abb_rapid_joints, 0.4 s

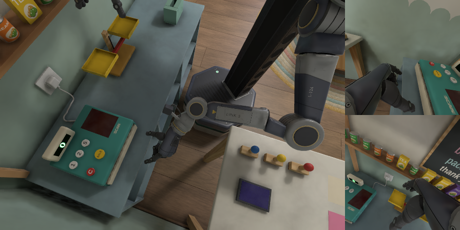R joints 16 111 -76 76 66 -105 101, 579 -69 407, 17 17 -97, 72 -69 0, 96, tips 15 -12 123, 21 106 124, 4 106 125, -13 107 122, -28 104 102. L joints 55 52 -98 90 -3 -58 142, 619 235 80, 67 -38 -64, -45 -89 6, 61, tips 16 5 125, 15 -99 125, 6 -43 74, -10 -40 66, -22 -39 60. Torso joints 416. Camera 596 381 696, -17 -34 -93, -90 44 1
T_ROB_R: MoveAbsJ [15.8,110.5,-75.5,75.6,66.2,-104.7,101.3], vmax, fine, tool0;
T_ROB_R: g_MoveTo 96.0;
T_ROB_R: Set_thumb [14.9,-12.0,123.1];
T_ROB_R: Set_index [21.1,105.6,124.2];
T_ROB_R: Set_middle [3.9,106.3,125.3];
T_ROB_R: Set_ring [-12.6,106.7,121.6];
T_ROB_R: Set_little [-28.2,104.3,102.2];
T_ROB_L: MoveAbsJ [55.5,51.8,-98.4,89.6,-3.3,-57.7,142.1], vmax, fine, tool0;
T_ROB_L: g_MoveTo 60.8;
T_ROB_L: Set_thumb [16.0,4.8,124.8];
T_ROB_L: Set_index [15.3,-98.6,125.3];
T_ROB_L: Set_middle [6.2,-43.4,74.0];
T_ROB_L: Set_ring [-10.3,-40.3,65.9];
T_ROB_L: Set_little [-21.6,-39.0,59.5];
Set_torso [416.3];

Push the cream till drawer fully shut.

T_ROB_R: MoveAbsJ [15.9,110.5,-75.6,75.6,66.2,-104.6,101.3], vmax, fine, tool0;
T_ROB_L: MoveAbsJ [56.9,52.1,-98.7,91.7,-2.7,-58.6,141.2], vmax, fine, tool0;
T_ROB_L: g_MoveTo 61.2;
T_ROB_L: Set_thumb [15.2,5.3,124.7];
T_ROB_L: Set_index [15.3,-99.4,125.0];
T_ROB_L: Set_middle [6.2,-43.4,74.1];
T_ROB_L: Set_ring [-10.4,-40.5,66.0];
T_ROB_L: Set_little [-21.5,-39.1,59.0];
